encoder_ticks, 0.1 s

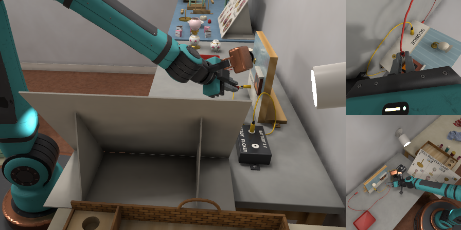R joints -10 -4 130 99 20 -59, 689 186 89, 72 46 -52, 2 74 68, 11. Camera 551 -657 515, -6 84 -54, 100 7 0
1934,2004,3530,3172,2270,1374,11

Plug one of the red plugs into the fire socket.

1969,2017,3563,3453,2299,1077,0
